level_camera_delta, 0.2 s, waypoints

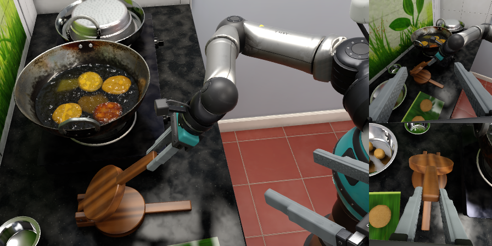R -73 689 506, -60 80 -5, -8 0 100, 28. L 139 395 260, -59 39 71, 77 -1 64, 80. Camera 915, 0 75 66, 100 0 0

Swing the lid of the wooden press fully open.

R457466498500501497493 L500500500
